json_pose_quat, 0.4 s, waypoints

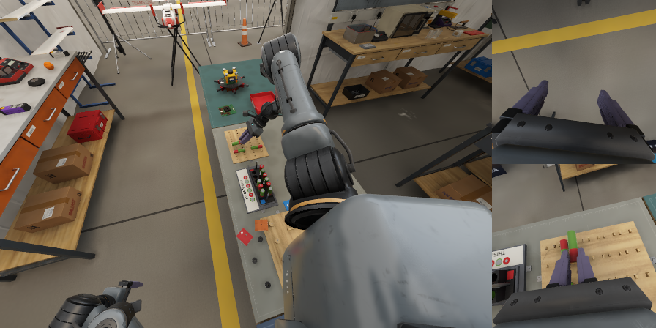R 232 -676 65, 61 24 -76, 33 -94 -4, 17. L 533 29 20, 0 0 -100, 0 100 0, 94. Base. Head -85 55. Camera 166 -72 716, 5 -57 -82, -100 -8 0
{"right": {"position": [0.232, -0.676, 0.065], "rotation": [0.074, -0.925, -0.151, -0.340], "gripper": 0.017}, "left": {"position": [0.533, 0.029, 0.020], "rotation": [0.000, 0.000, -1.000, 0.000], "gripper": 0.094}, "base": [0.000, 0.000, 0.000], "head": [-1.490, 0.964]}

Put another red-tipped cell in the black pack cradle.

{"right": {"position": [0.214, -0.605, 0.088], "rotation": [0.105, -0.985, -0.080, -0.111], "gripper": 0.000}, "left": {"position": [0.533, 0.030, 0.020]}, "head": [-1.488, 0.964]}
